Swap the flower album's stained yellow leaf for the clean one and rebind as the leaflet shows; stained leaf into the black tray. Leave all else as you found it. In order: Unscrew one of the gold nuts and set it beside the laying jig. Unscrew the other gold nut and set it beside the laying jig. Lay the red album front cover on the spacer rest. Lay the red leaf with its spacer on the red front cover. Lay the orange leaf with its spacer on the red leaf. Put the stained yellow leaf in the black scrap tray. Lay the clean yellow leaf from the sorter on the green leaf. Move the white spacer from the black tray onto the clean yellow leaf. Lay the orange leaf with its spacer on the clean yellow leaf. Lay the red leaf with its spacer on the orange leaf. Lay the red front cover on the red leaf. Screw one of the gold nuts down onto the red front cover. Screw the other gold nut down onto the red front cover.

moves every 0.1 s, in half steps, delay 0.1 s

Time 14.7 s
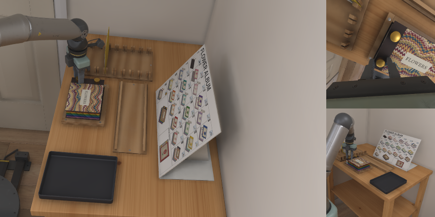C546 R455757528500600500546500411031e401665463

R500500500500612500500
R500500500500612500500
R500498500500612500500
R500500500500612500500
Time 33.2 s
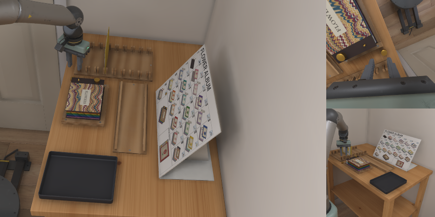C546 R450752540500600500414500551031e390662480

R527496485500608500500
R526500486500610500500
R526500486500610500500
R527500485500610500500
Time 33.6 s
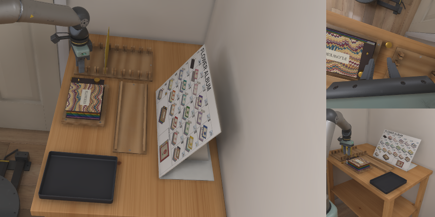C546 R456752537500600500480500598031e390663483

R527500485500610500500
R526500486500612500500
R527500485500612500500
R527500485500610500500
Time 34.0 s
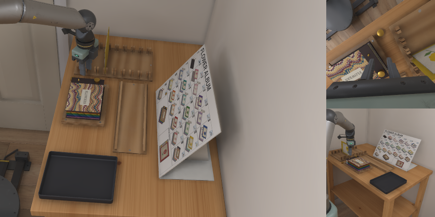C546 R461752534500600500551500586031e391663485

R527500485500610500500
R526500486500610500500
R526500486500612500500
R527500485500612500500
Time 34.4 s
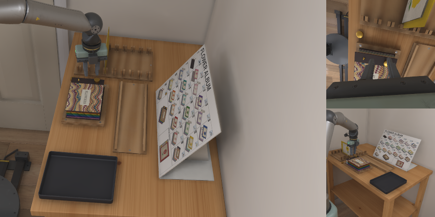C546 R467752531500600500598500519031e392665488

R524506487500610500500
R518516490500610500500
R511522494499602499500
R503528497499586499500
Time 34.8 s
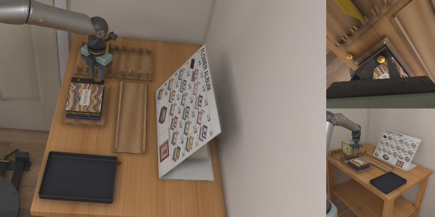C546 R472754528500600500574500433031e393668494

R500524500500560500500
R500510500500528500500
hold
hold
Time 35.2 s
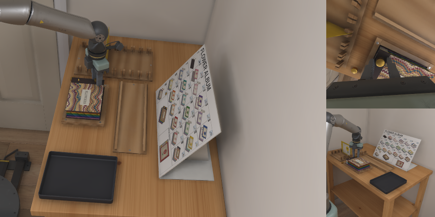C546 R472758528500600500552500415031e393669496

hold
R500500500500498500469
hold
hold
hold
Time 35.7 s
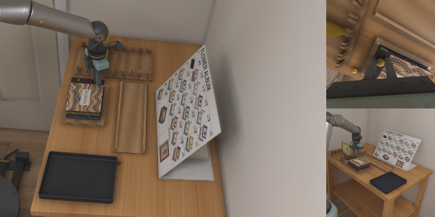C546 R472758528500600500553500415021e393669496

R501500499500476500500
R501500499500430500500
R500500500500398500500
R500500500500388500500
